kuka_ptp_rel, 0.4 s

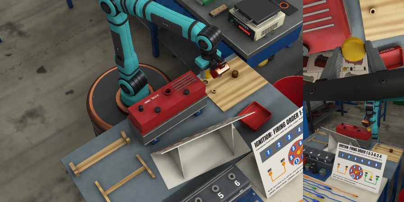R joints -12 -8 95 0 92 15, 563 111 233, 1 1 -100, 4 100 1, 40. Camera 1324 -681 1553, -49 31 -81, 61 79 -7

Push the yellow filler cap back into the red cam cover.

PTP_REL {A1 10.22, A2 -3.62, A3 1.26, A4 0.08, A5 2.36, A6 -10.22}
GRIP(30.8)
